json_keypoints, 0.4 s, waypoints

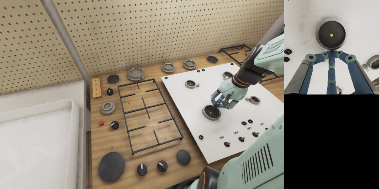R 244 -241 889, 4 -1 -100, 100 0 4, 2, tips 0 -9 145, 7 5 146, -8 5 146. Base. Head -17 53. Camera 64 189 1350, 58 -18 -79, -30 -96 0
{"arm": {"points": [239.6, -239.7, 1009.3, 233.5, -240.7, 889.0, 255.2, -240.7, 889.8], "thumb": [0.0, -9.0, 145.3], "index": [7.1, 4.6, 146.2], "middle": [-7.7, 4.8, 145.6]}, "base": [0.0, 0.0, 0.000], "head": [-0.300, 0.918]}

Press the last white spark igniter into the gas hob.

{"arm": {"points": [238.2, -239.7, 1011.3, 232.4, -240.1, 891.1, 252.4, -240.1, 891.8], "thumb": [0.0, -5.8, 144.0], "index": [2.5, 2.1, 143.8], "middle": [-3.1, 2.4, 143.5]}, "base": [0.3, 0.1, 0.000], "head": [-0.297, 0.922]}
